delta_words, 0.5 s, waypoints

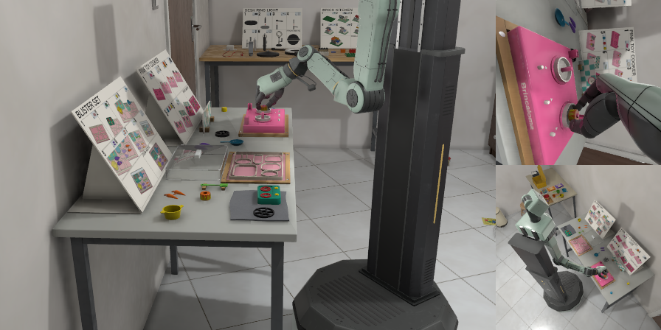R 57 531 2097, -24 80 55, -91 0 -41, 12, tips 18 34 149, 21 76 150, 9 54 76, -13 52 68. Base. Camera 601, 0 35 94, 100 1 0

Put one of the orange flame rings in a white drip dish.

R left 1 up 15 near 5 ccw 1 open 7t500494500i499506499m500499501r500500502 B500500500
